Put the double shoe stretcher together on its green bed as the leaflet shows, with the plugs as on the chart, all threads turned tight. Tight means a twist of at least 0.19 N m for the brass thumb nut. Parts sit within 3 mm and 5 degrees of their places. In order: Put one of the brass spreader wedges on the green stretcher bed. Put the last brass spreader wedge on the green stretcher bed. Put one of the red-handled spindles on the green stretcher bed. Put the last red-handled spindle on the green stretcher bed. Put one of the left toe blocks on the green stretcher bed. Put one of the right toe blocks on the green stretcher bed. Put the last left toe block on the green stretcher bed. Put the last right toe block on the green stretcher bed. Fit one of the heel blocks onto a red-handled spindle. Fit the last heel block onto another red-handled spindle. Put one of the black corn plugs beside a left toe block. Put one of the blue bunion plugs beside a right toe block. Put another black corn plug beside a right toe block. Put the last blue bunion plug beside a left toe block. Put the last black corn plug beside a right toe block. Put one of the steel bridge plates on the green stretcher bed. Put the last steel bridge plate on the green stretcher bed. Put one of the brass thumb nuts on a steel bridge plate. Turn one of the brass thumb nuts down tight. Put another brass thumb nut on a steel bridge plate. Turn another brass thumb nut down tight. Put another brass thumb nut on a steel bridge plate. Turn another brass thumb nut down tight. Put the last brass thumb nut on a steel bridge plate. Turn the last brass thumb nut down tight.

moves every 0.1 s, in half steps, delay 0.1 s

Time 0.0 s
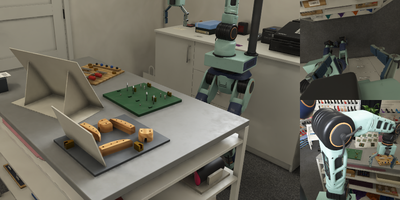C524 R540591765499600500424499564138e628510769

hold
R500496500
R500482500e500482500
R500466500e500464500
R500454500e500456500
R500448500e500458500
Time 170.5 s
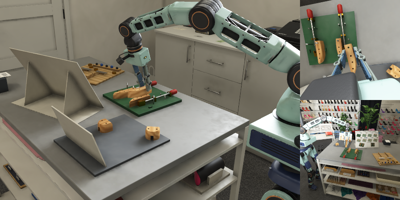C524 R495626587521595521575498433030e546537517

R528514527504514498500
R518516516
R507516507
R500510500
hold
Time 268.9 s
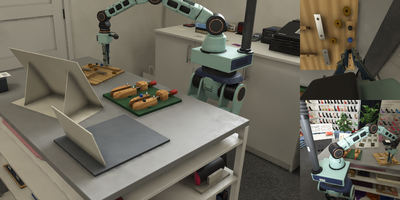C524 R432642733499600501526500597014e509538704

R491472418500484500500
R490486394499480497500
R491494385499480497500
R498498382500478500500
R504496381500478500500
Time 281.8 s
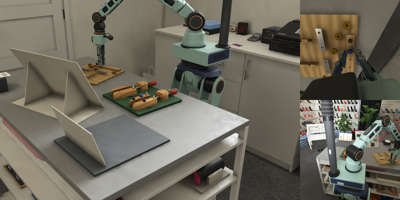C524 R423646739499600500526500596031e492523718

R499500502500500500478
hold
hold
hold
hold
hold
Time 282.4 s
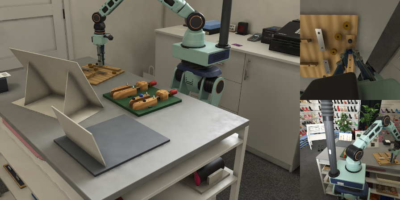C524 R423646739499600500526500596017e491523718

hold
hold
R500488500
R501476498
R505458489
R507448474500498500500
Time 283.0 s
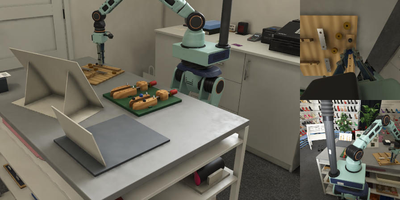C524 R423643739499600500526500596017e492522718

R516456446500490500500
R527472418501480498500
R533486398501474498500
R535492391501474498500
R534496389501474498500
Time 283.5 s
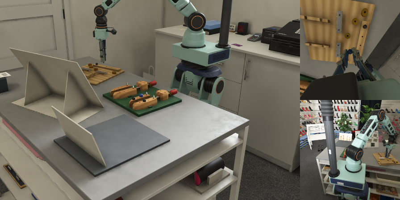C524 R430634719499600501511500599017e501513710

R535496387498474499500
R536498385498476499500
R535496387498476499500
R535498387501474498500
R535496387500474500500
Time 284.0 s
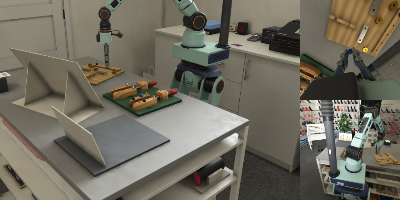C524 R439633688499600500487500599017e508509699

R535496387498474499500
R537496388498476499500
R534498389498476499500
R535496387500474500500
R535496387500474500500
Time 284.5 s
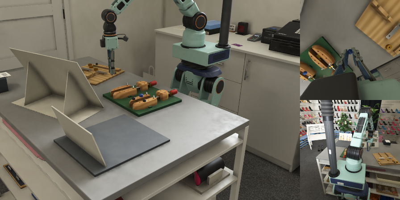C524 R449632657500600500464500593017e513509687

R535498387500476500500
R532498392497476501500
R531498396497476501500
R529500407498476499500
R526504419500478500500
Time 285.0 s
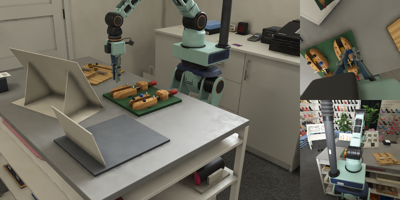C524 R459631627500600500443500582017e516513675

R519512438498486499500
R514518457498494499500
R505518477
R503514492499500502500
R500508500
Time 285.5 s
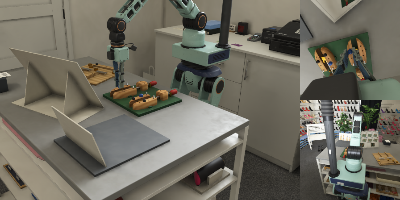C524 R463635614501600500436500577017e516519668

hold
hold
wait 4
R500504500
R500508500
R500510500
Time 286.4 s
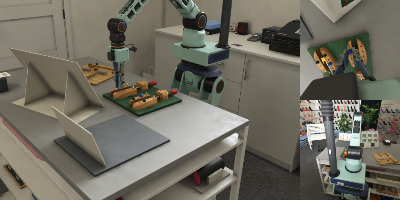C524 R463636614500600500436500577017e516519667

R500510500
R500510500
R500510500
R500510500
R500508500
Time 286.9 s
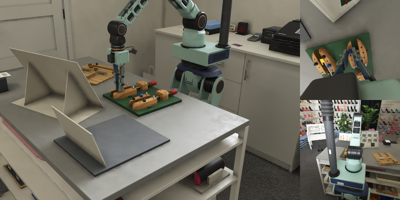C524 R463639614500600500436500577017e515521667

R500508500
R500510500
R500510500
R500506500
hold
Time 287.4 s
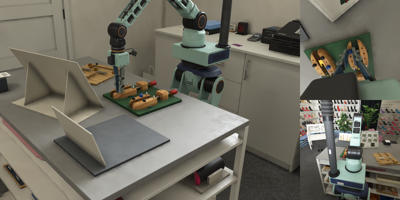C524 R463641614500600500436500577017e515522666

hold
R500500500
hold
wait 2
R498500499500500500510
hold
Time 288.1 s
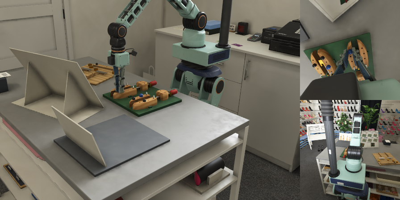C524 R463641614500600500436500577017e515522666

hold
hold
hold
R502492501
R501482503
R497464512
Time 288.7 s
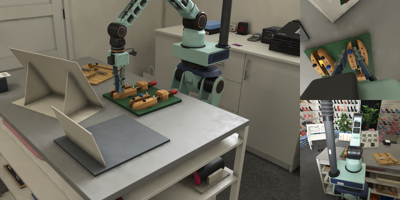C524 R462640614500600500436500577027e515521666

R490450527499502502500
R477458557500510500500
R469476585501520498500
R461490604501526498500
R458496613500526500500
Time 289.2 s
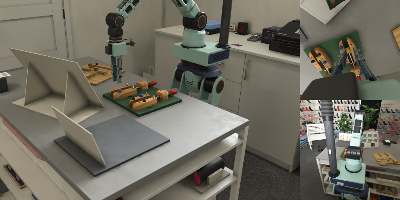C524 R458631626499600500442500582027e516514674

R457498618500524500500
R455498616500524500500
R458500613501526498500
R456500615503526499500
R458500616503524499500
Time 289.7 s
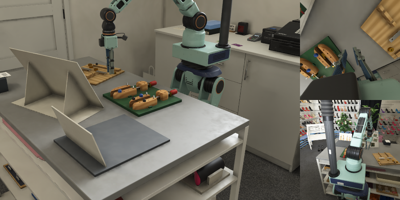C524 R446630657500600499463501593027e512509687

R458498613500524500500
R456498615500524500500
R456500615500524500500
R458500613500524500500
R457500618502526501500
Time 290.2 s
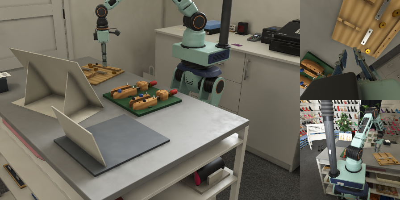C524 R434630689500600499486501599027e507510699

R455498616502526501500
R458500613500524500500
R457500610500524500500
R458500609502524501500
R461502604502524501500
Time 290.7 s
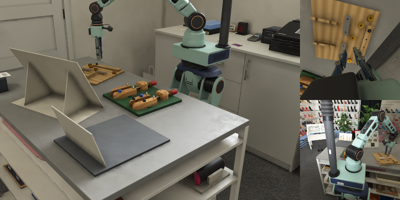C524 R423630721500600499510501600027e498515711

R468506586502522501500
R475512567502516501500
R481518547500508500500
R489518528
R495516511
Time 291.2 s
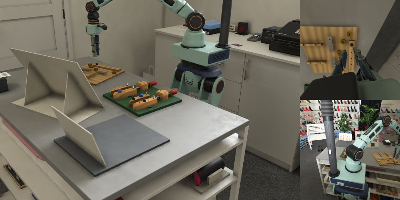C524 R415632743501600500526500597027e491524721

R499510502
hold
hold
hold
hold
hold
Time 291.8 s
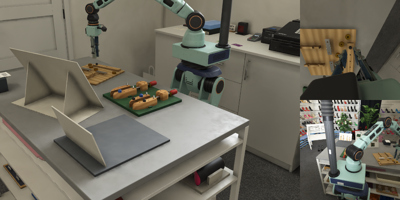C524 R414634744500600500526500597027e490526721

hold
R503510499
R503522499502502501500
R503532499
R502534501
R502536501499500502500
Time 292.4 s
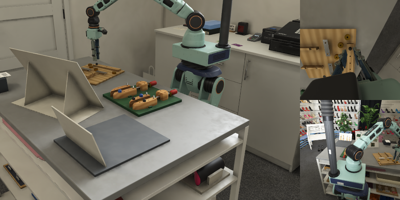C524 R415639744500600501527499596027e489527721

R502534501
R502526501
R500516500
R498508499
hold
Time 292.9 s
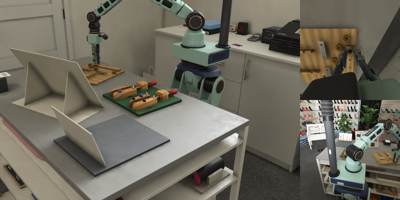C524 R415646744499600500527500596027e487530722

R500502500500500500481
hold
hold
hold
R500500500
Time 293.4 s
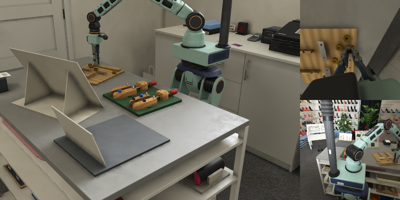C524 R415647744499600500527500596014e487530722

hold
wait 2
R500488500
R499474497
R504456486
R512448470500496500500
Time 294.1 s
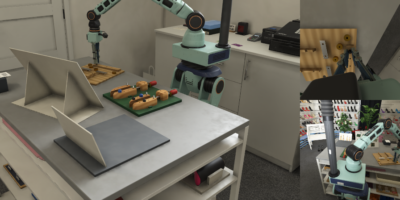C524 R415643744499600500527500596014e488529722

R524456441501486498500
R532472414501476498500
R539486396501472498500
R544494385500472500500
R545496384500474500500
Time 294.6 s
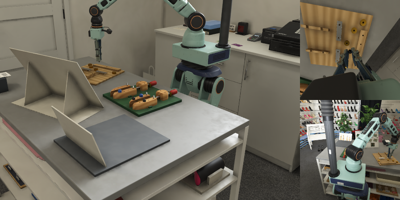C524 R423634723499600501509499600014e496518713

R545496384499474497500
R544496385499472497500
R542498387500472500500
R545496384498472499500
R545496384499472497500
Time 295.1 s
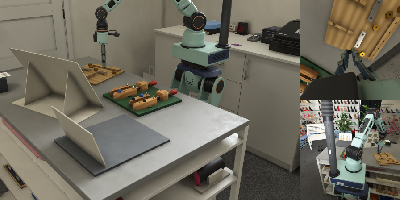C524 R435633691499600500483499599014e505511700

R541496389501474498500
R542496387500474500500
R544496385498474499500
R544496385498474499500
R541498389498474499500
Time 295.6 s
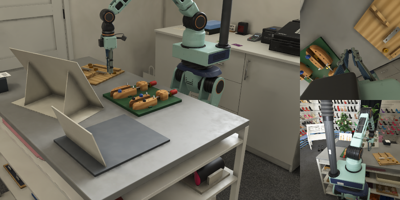C524 R447632659500600501459499591014e511509688

R540498390498474499500
R537500402500474500500
R532502418499476502500
R524510437497484501500
R517516452498492499500
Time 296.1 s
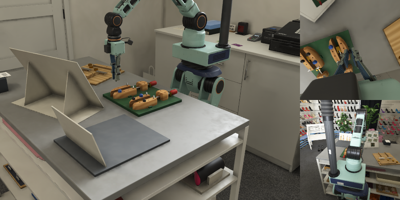C524 R457632632499600500439499579014e515512678

R509520472498496499500
R503516492
R500508500
hold
R500502500
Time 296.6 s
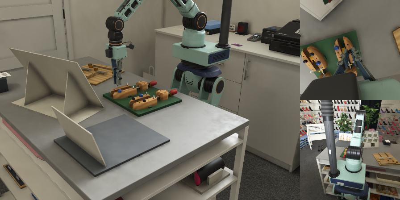C524 R459636627500600499437500577014e514515674

R500502500502500501500
hold
hold
hold
R501502503
R504504505
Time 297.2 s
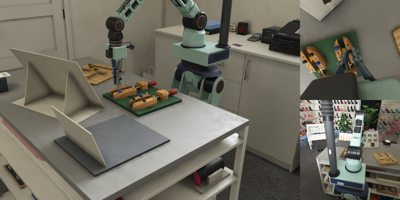C524 R459636627499600500437500577014e514516674

R504506505
R502506501
R500508500
R500508500
R500508500
